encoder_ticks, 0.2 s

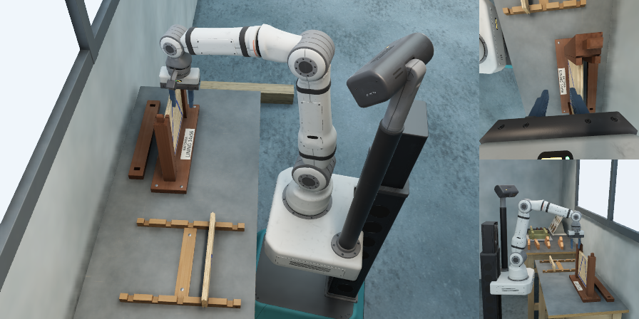R joints 9 4 101 0 75 71, 486 -70 293, 1 -1 -100, 99 16 0, 41. Torso joints 368. Base. Camera 109 902 1242, 13 -63 -76, -98 -21 1
2153,2090,3199,2045,2898,2861,41,368,0,0,2048

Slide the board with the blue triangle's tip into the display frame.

2080,2023,3290,2047,2879,2934,41,368,0,0,2048
